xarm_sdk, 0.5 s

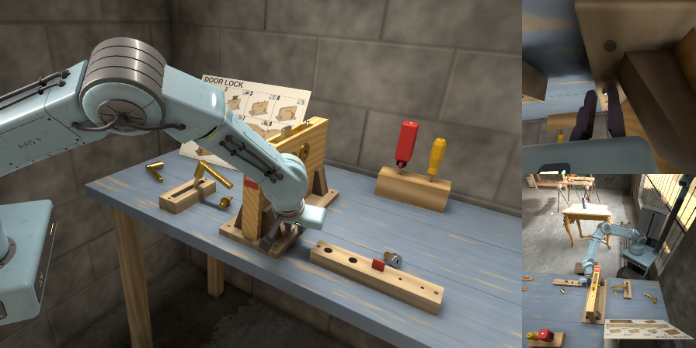R 700 -79 33, 34 38 -86, -74 67 0, 18. Base. Camera 353 -684 486, 36 83 -42, 92 -38 5
arm.set_servo_cartesian([700.2, -78.7, 32.7, 179.9, 30.6, -131.9])
arm.set_gripper_position(209)
base.move(0.0, 0.0, 0.0)

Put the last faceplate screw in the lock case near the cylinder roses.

arm.set_servo_cartesian([700.1, -79.5, 32.7, 179.9, 30.6, -131.9])
arm.set_gripper_position(0)
base.move(0.1, 0.0, 0.0)
